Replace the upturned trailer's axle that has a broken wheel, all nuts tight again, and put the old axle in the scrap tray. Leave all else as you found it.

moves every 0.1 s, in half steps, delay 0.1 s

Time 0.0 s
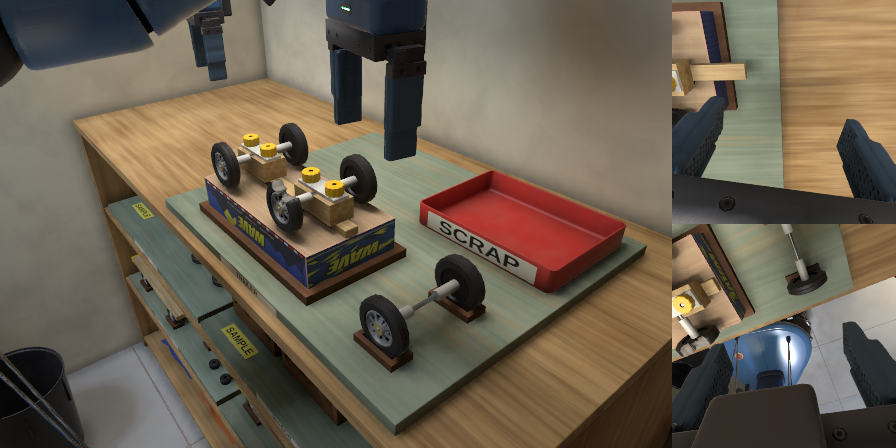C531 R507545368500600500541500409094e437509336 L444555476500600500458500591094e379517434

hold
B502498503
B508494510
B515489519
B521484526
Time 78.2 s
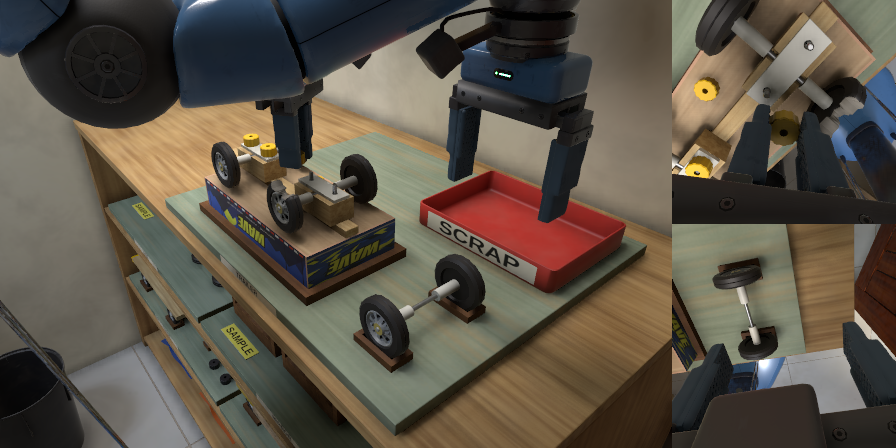C531 R537556359500600500560500420094e464514333 L480569412500600499458500409025e398518409

L454556527502510501500
L484572510
L497566501
L501548498
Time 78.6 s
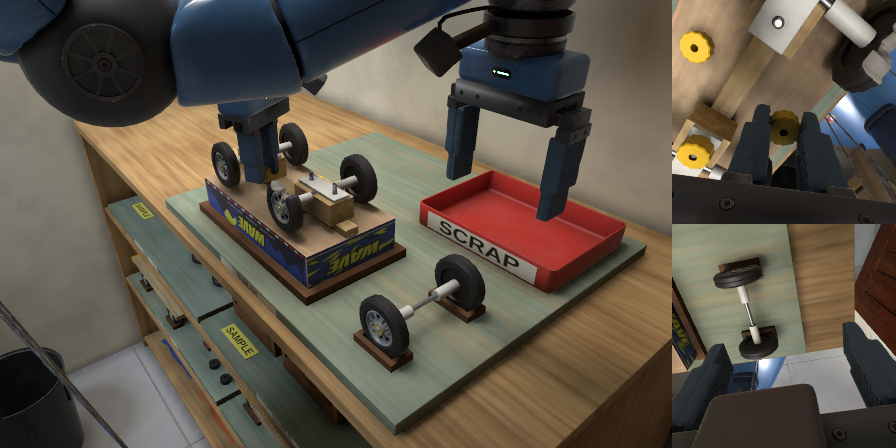C531 R537556359500600500560500420094e464514333 L471581417500600500452500412025e392521409

L500532500
L500520500
L500510500
L500504500500500500510
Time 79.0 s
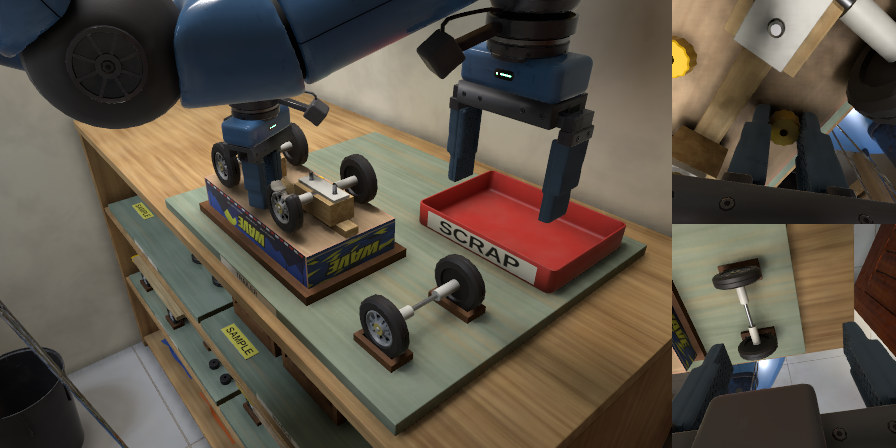C531 R537556359500600500560500420094e464514333 L471588417500600500453500412025e392520409

L500500500
hold
hold
hold
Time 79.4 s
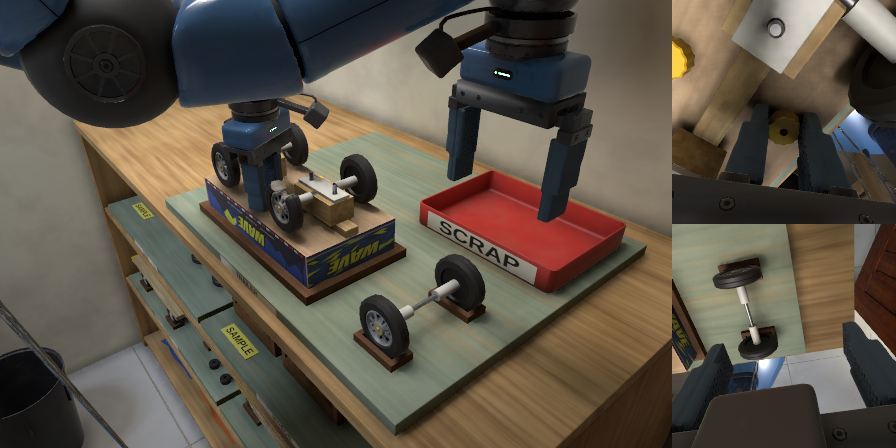C531 R537556359500600500560500420094e464514333 L471588417500600500453500412035e392520409

hold
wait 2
L500476500
L500454500
L500444500
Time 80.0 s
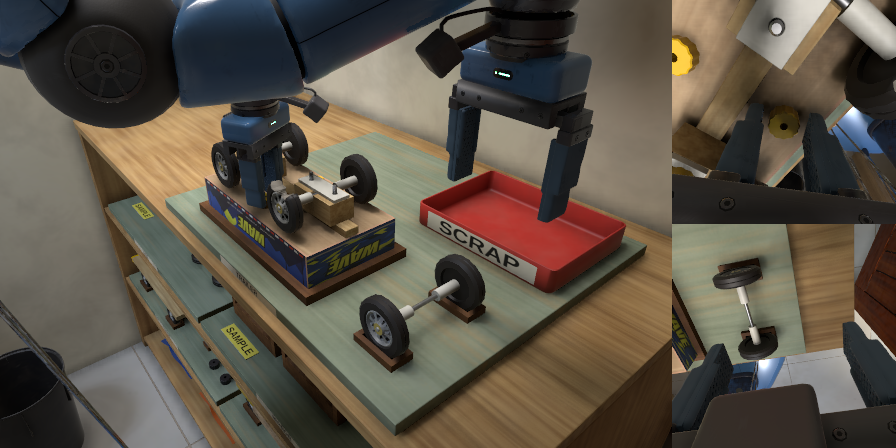C531 R537556359500600500560500420094e464514333 L471583417500600500453500412035e392521409

L500440500
L503440499
L511446496500506500500
L539464487500528500500
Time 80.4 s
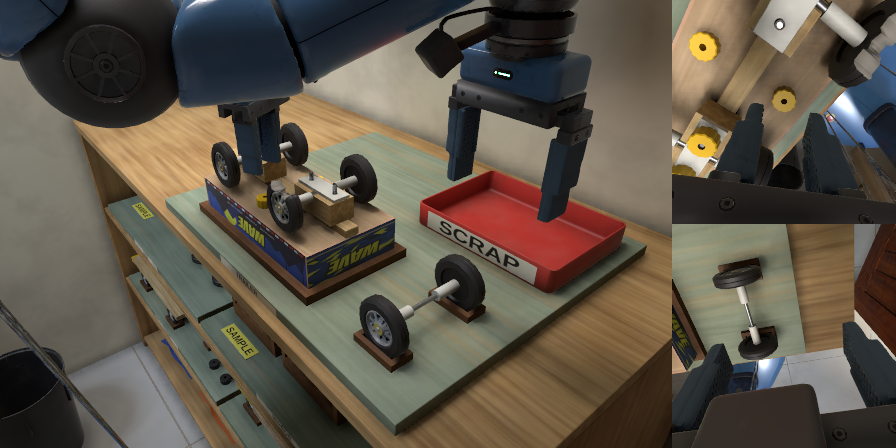C531 R537556359500600500560500420094e464514333 L472571417500600500451500413035e393520409

L566484480499548502500
L578502479500554500500
L571514480500548500500
L541526488500530500500
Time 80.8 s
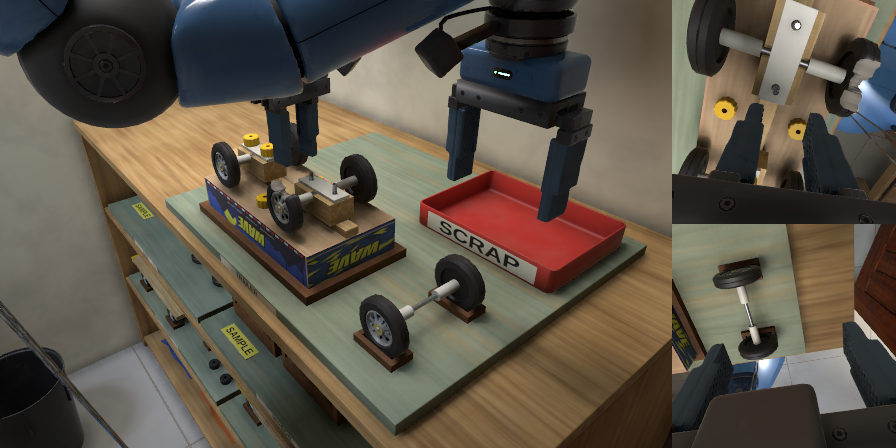C531 R537556359500600500560500420094e464514333 L488570412500600500423500436035e408512409

L511532494
L498530499
L497524501
L497516501
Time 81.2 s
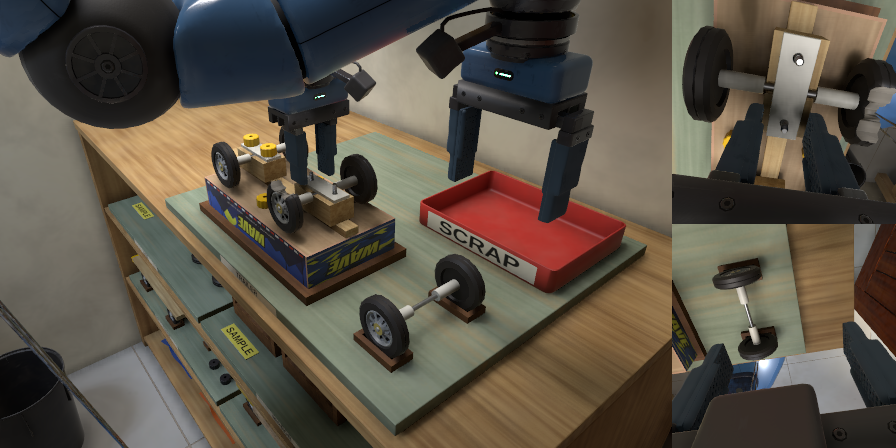C531 R537556359500600500560500420094e464514333 L489577412500600500420500440035e410511408

R500500500 L500506500500500500465
L500502500500500500500
hold
hold
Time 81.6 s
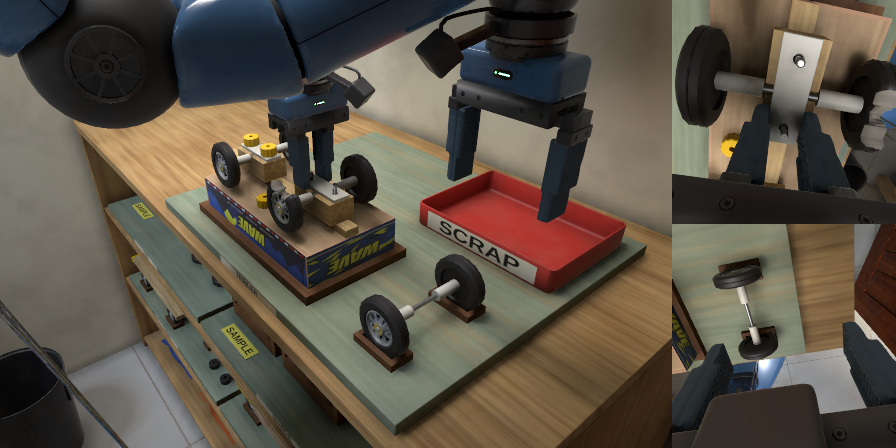C531 R537556359500600500560500420094e463514333 L489578412500600500420500440026e410511408

hold
hold
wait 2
L501502498
hold
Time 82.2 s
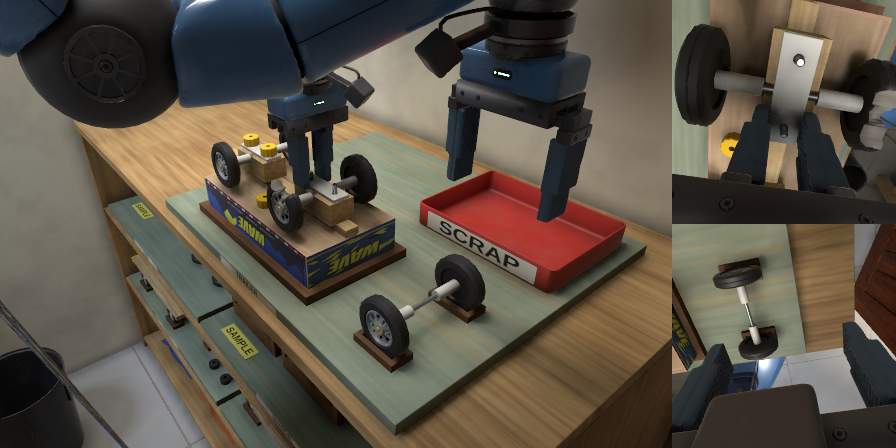C531 R537556359500600500560500420094e463514333 L489578412500600500420500440025e410511408

hold
hold
L498492499
L498480499
L500474500
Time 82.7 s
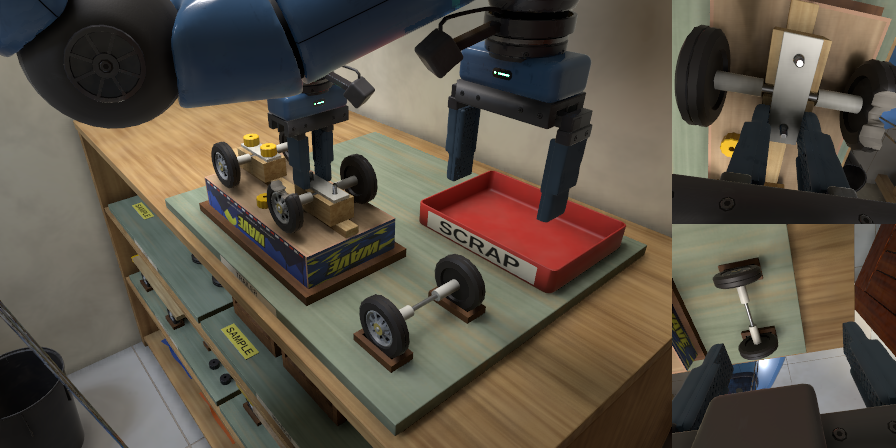C531 R537556359500600500560500420094e463514333 L489577412500600500420500440025e409511408

R495498502 L500472500
R477502516 L499464502
R456508533500498500497 L498456508
R436512548 L494462537
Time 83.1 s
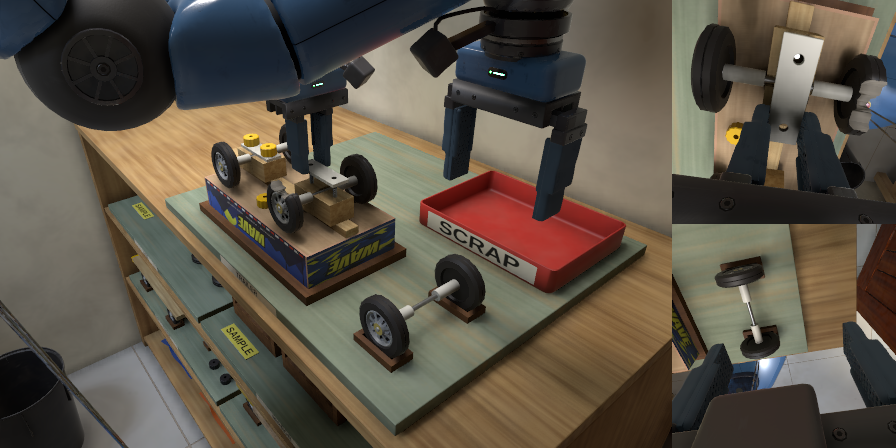C531 R534557361500600500560500420094e460516333 L489569412500600500420500440025e409512409

R423514557500500500495 L490474570
R418514564 L487488591
R418514564 L486494597
R419516562 L488498598
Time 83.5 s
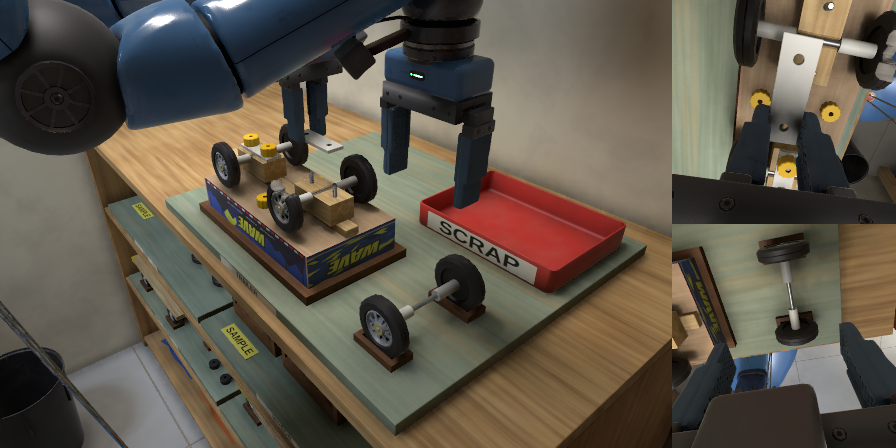C531 R517560374500600500560500420089e448520335 L487565428500600500420500440025e408512416

R419516562500500500497 L489498596
R419514562 L487496595
R421514563 L485496594
R427516563 L486498597
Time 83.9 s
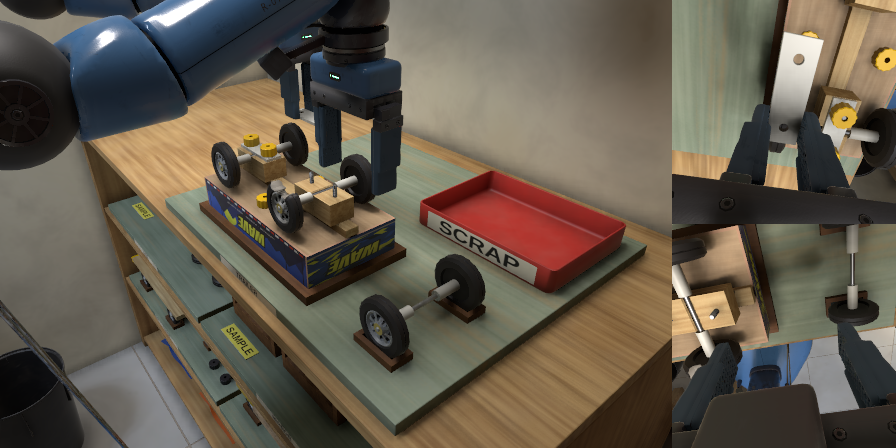C531 R499563387501600500560499420086e440523336 L484564449500600500420500440025e409510425

R436518563 L488498598
R452514551 L488498593
R470510537 L490496584
R485506517 L490496564
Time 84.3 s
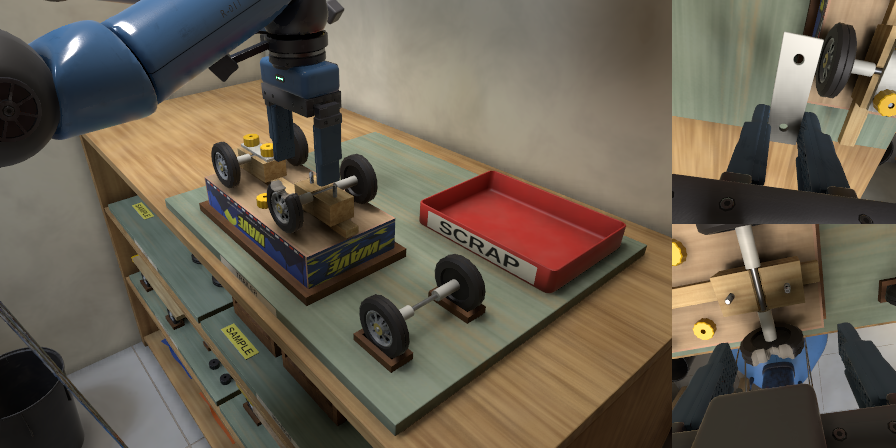C531 R486567400501600499560499420086e437523339 L481564470500600499420500440025e411505434

L494498541
L497498521
R501498498
R500498500
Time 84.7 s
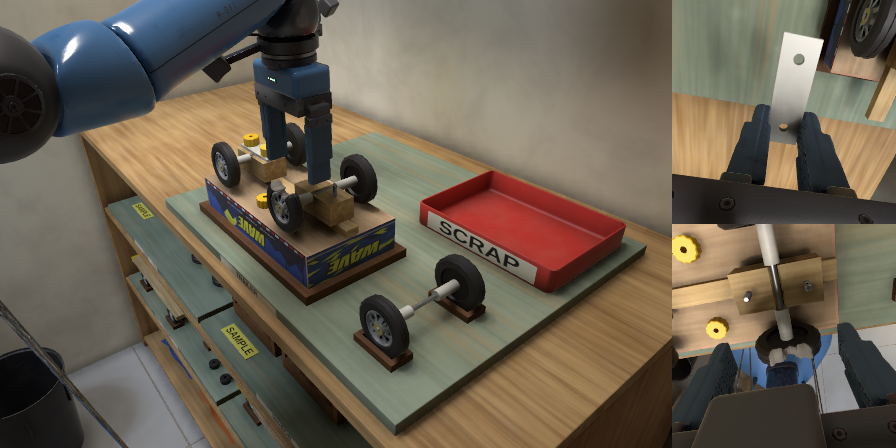C531 R485567401500600500560500420086e437523339 L480564478500600500420500440025e411503438

hold
R500502500500500500490
R500512500
R500522500500500500470
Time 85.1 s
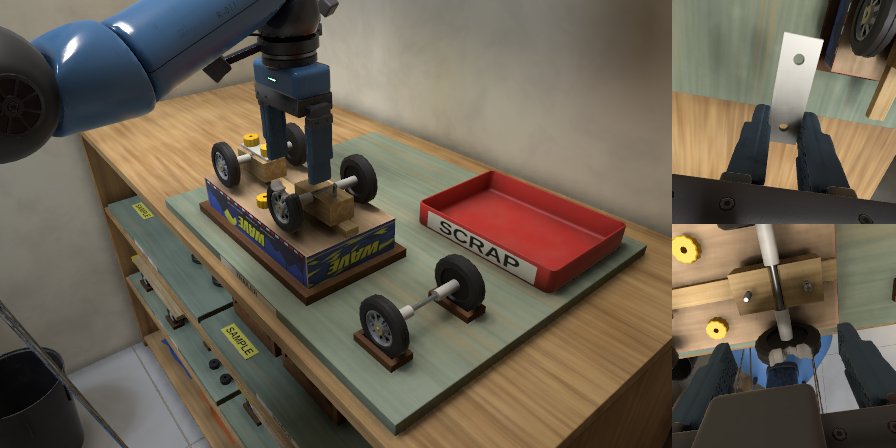C531 R485568401500600500560500420086e437523339 L480564478500600500420500440025e411503438

R500526500
R500528500500500500460
R500528500500500500467
R500526500500500500474
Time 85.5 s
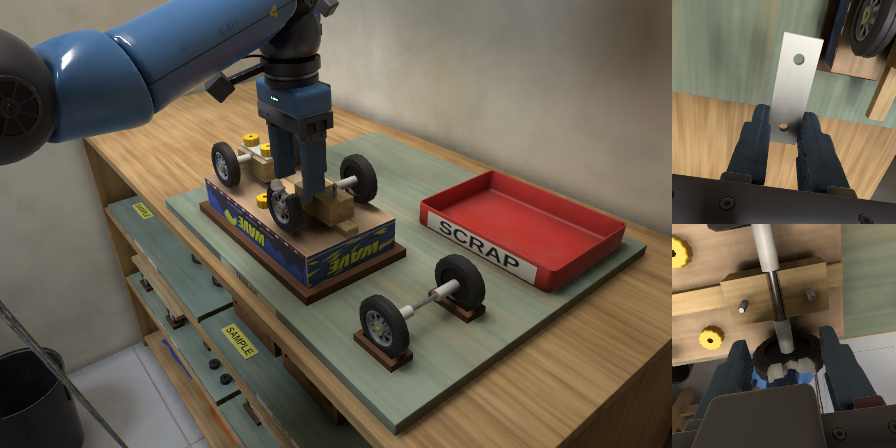C531 R486575401500600500560500420043e436523339 L480563478500600500420500440025e411503437

R500522500
R500520500
R500518500
R500520500
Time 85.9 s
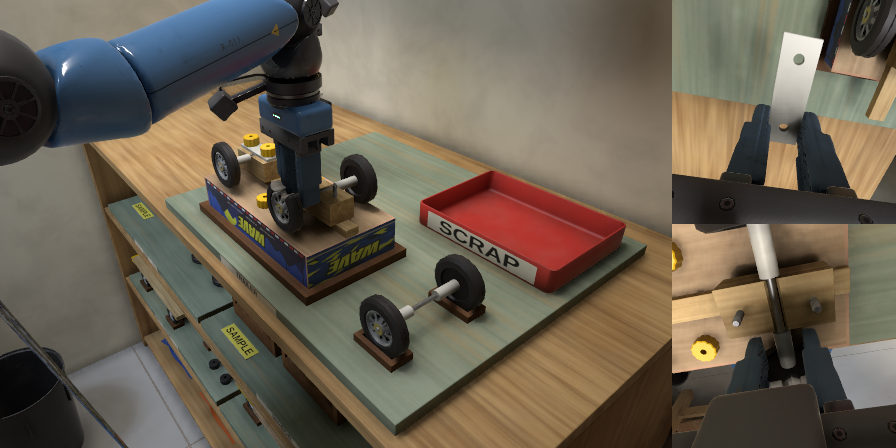C531 R486580401500600500560500420032e436523339 L480564478500600500420500440025e411503438

R500512500
R500504500
hold
R498500499500500500468
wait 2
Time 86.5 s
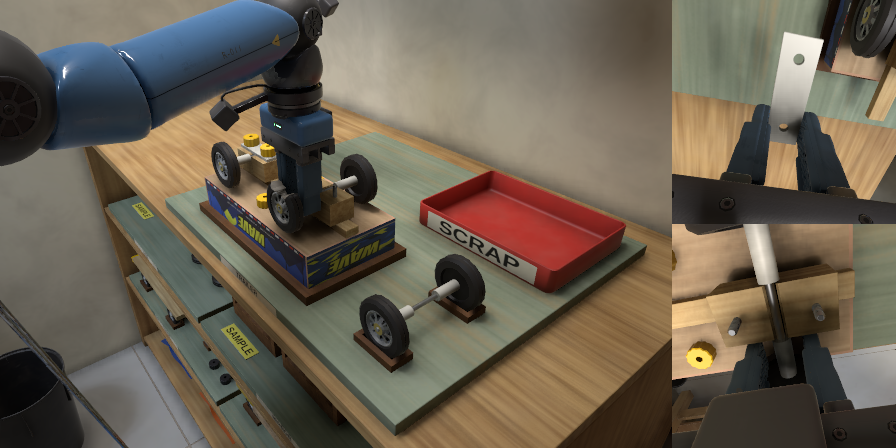C531 R486581401500600500560500420032e436523339 L480564478500600500420500440025e411503438

hold
hold
hold
hold
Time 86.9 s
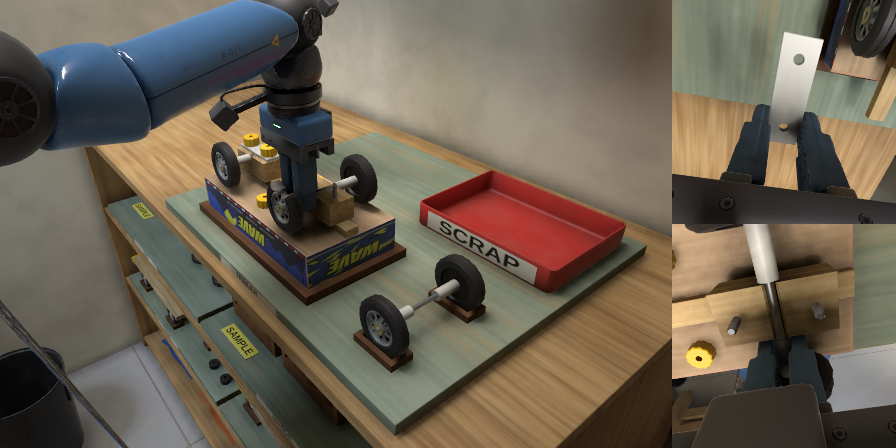C531 R486581401500600500560500420013e436523339 L480564478500600500420500440025e411503438

hold
R500484500
R500466500
R500448500
R502436501
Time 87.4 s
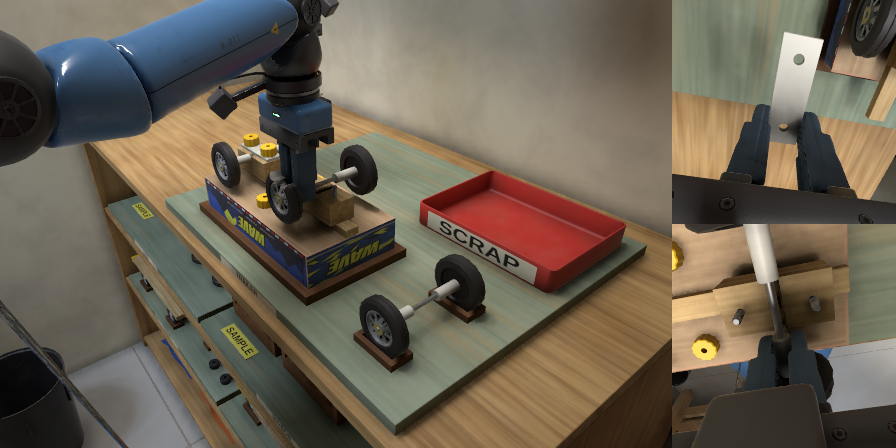C531 R486575401500600500560500420013e436523339 L480564478500600500420500440025e411503438

R510428502503504499500
R520428505504512500500
R532452508507522499500
R541480512510530498500
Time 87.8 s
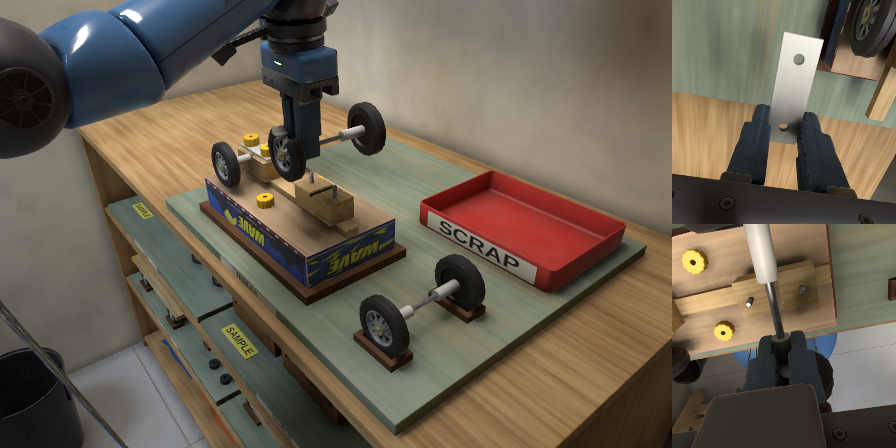C531 R490561402501600503552502415013e440521341 L480563478500600500420500440025e411503438

R546496515512532499500
R552498517514534498500
R552498515514534498500
R551498514512534497500
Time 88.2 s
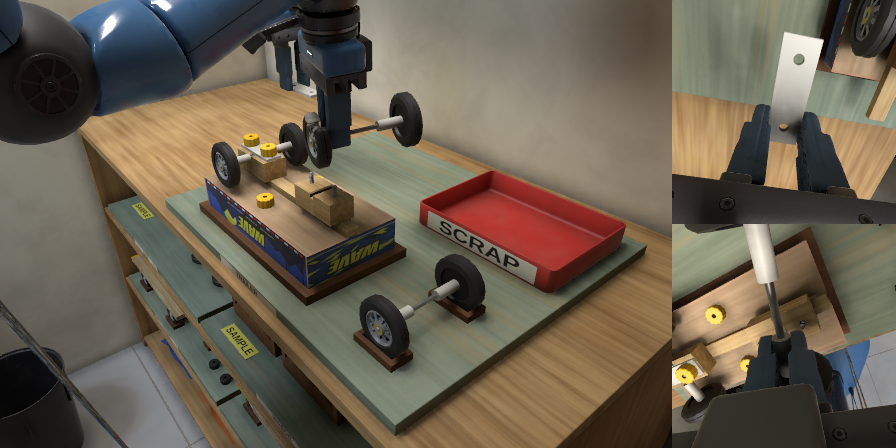C531 R501561406504599512529511405013e444520343 L480564478500600500420500440025e411503438

R551498514512534497500
R551502514512534497500
R551504514514534498500
R551504514514534498500
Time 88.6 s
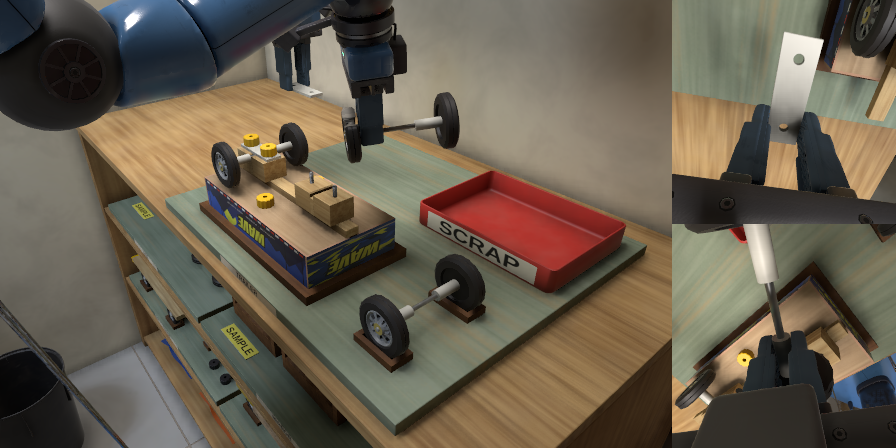C531 R512561409509598520504520402013e449518344 L480564478500600500420500440025e411503438

R551508514512534497500
R552510515512534497500
R553512513512534497500
R553514513513534495500
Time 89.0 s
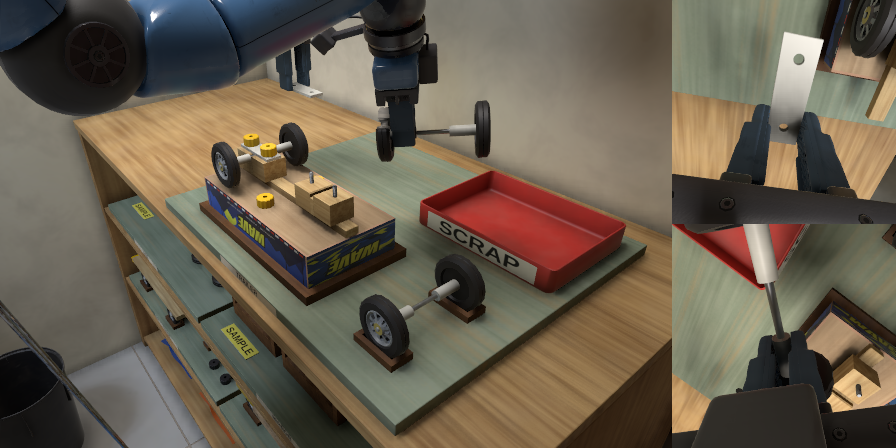C531 R524564413517595526478529407013e453515346 L480564478500600500420500440025e411503437

R553518513512534497500
R553520513512534497500
R553522513512534497500
R553524513512534497500
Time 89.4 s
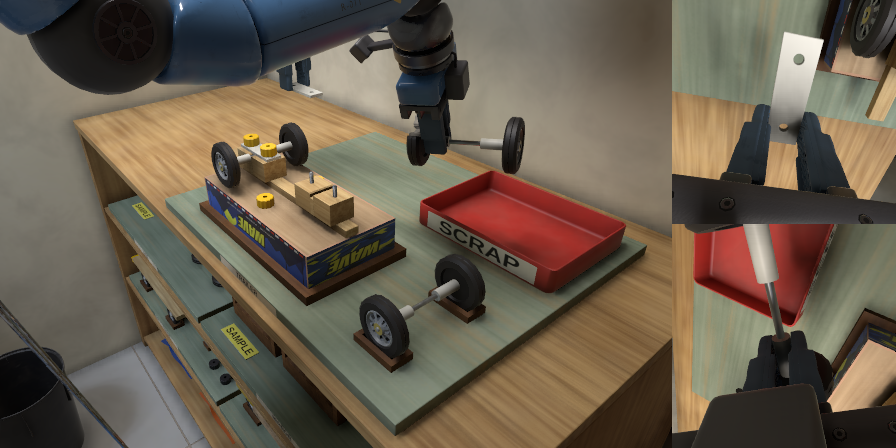C531 R536568416526592529456538419013e459512349 L480564478500600500420500440025e411503438

R552524511512534497500
R552524511512534497500
R551524513512532497500
R548522511512530497500
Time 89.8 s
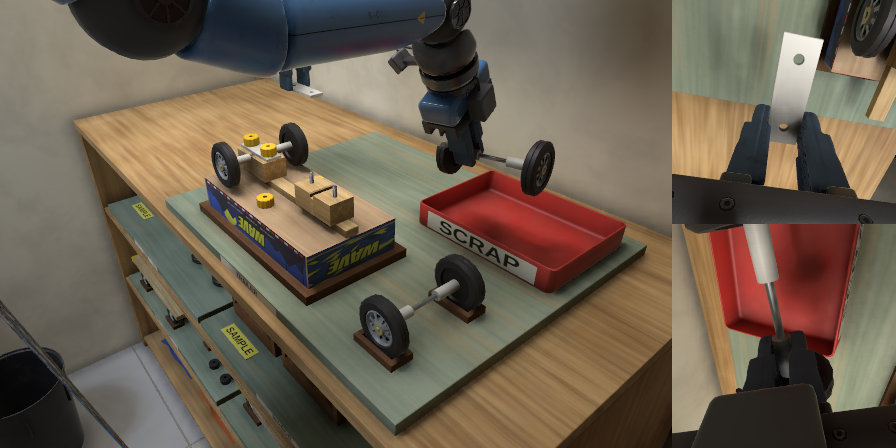C531 R548574419535589530438546437013e466506353 L480564478500600500420500440025e411503437

R536516508510524498500
R523510506505516498500
R512504503503508499500
hold
